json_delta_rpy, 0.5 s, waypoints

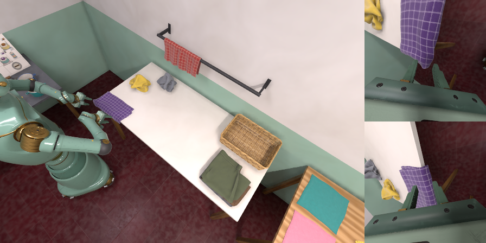R 430 -132 75, 59 0 -80, -80 -1 -59, 38. L 431 119 75, 59 1 -81, -81 0 -59, 38. Base. Camera 197 -981 1288, 42 29 -86, 64 -77 6

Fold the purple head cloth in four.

{"left": {"position": {"x": -0.2, "y": 0.0, "z": 0.3}}, "base": {"forward": 11.2, "left": -28.2, "turn_left": 3.0}}
